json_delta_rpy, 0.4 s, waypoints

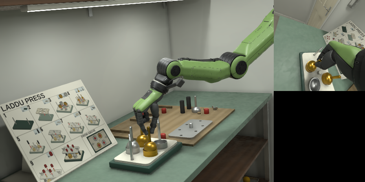R 736 -281 118, -2 0 -100, 96 -28 -2, 0, tips 16 37 124, 17 57 125, 6 45 63, -10 43 56. Base. Camera 1477 718 521, -57 -80 -21, -80 59 -10

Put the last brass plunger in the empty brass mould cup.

{"arm": {"position": {"x": -0.6, "y": 0.1, "z": -8.1}, "rotation": {"roll": -0.2, "pitch": 0.0, "yaw": -0.1}, "thumb": {"thumb_x": 2.0, "thumb_y": 15.0, "thumb_z": -5.1}, "index": {"index_x": 1.6, "index_y": -14.8, "index_z": -5.9}, "middle": {"middle_x": 0.0, "middle_y": 0.0, "middle_z": -0.1}, "ring": {"ring_x": 0.0, "ring_y": -0.6, "ring_z": 0.5}}}
